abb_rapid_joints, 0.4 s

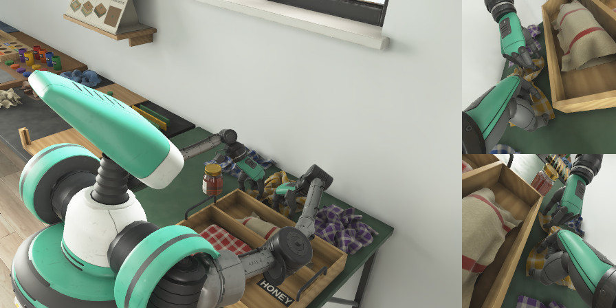R joints 85 13 -61 44 91 -73 -64, 667 -34 18, 4 0 -100, 8 100 0, 22, tips 15 21 125, 15 72 126, 7 44 74, -10 40 66, -21 39 60. L joints 70 19 -36 62 68 -80 -49, 658 104 18, 0 0 -100, -34 94 0, 22, tips 15 -21 124, 15 -73 125, 6 -44 74, -10 -41 66, -22 -39 60. Torso joints 158. Base. Camera -243 -641 888, 62 59 -52, 70 -71 5
T_ROB_R: MoveAbsJ [85.4,12.5,-60.7,44.1,91.1,-73.4,-63.7], vmax, fine, tool0;
T_ROB_R: g_MoveTo 21.7;
T_ROB_R: Set_thumb [15.1,21.3,124.5];
T_ROB_R: Set_index [15.4,72.5,125.5];
T_ROB_R: Set_middle [6.7,43.5,74.2];
T_ROB_R: Set_ring [-9.6,40.1,65.9];
T_ROB_R: Set_little [-21.4,38.7,59.7];
T_ROB_L: MoveAbsJ [70.3,18.8,-35.5,61.5,68.3,-80.3,-48.7], vmax, fine, tool0;
T_ROB_L: g_MoveTo 21.7;
T_ROB_L: Set_thumb [14.9,-21.3,124.0];
T_ROB_L: Set_index [15.4,-72.5,125.1];
T_ROB_L: Set_middle [6.3,-43.6,74.2];
T_ROB_L: Set_ring [-9.9,-40.6,65.9];
T_ROB_L: Set_little [-21.5,-39.0,59.8];
Set_torso [158.4];
Set_base [0.0,0.0,0.0];

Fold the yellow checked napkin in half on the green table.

T_ROB_R: MoveAbsJ [85.1,12.4,-60.7,43.9,91.0,-73.0,-64.0], vmax, fine, tool0;
T_ROB_R: Set_thumb [15.2,21.1,124.5];
T_ROB_R: Set_middle [6.6,43.5,74.2];
T_ROB_R: Set_ring [-9.6,40.2,65.7];
T_ROB_R: Set_little [-21.0,39.4,59.5];
T_ROB_L: MoveAbsJ [70.1,18.5,-35.6,60.9,68.2,-79.8,-49.1], vmax, fine, tool0;
T_ROB_L: Set_thumb [15.0,-21.2,124.0];
T_ROB_L: Set_index [15.3,-72.6,125.1];
T_ROB_L: Set_middle [6.2,-43.6,74.2];
T_ROB_L: Set_ring [-9.9,-40.6,65.5];
T_ROB_L: Set_little [-21.3,-39.0,59.8];
Set_base [0.0,-0.1,0.0];
